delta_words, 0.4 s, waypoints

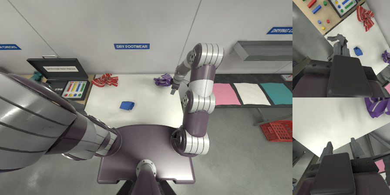R 227 677 462, 0 100 1, 35 -1 94, 60. L -441 410 237, -26 88 40, 74 -9 66, 8. Base. Head 0 60. Camera 1690, 0 87 50, 100 0 0

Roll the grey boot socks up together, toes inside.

R right 0 L near 2 open 1 B500500500
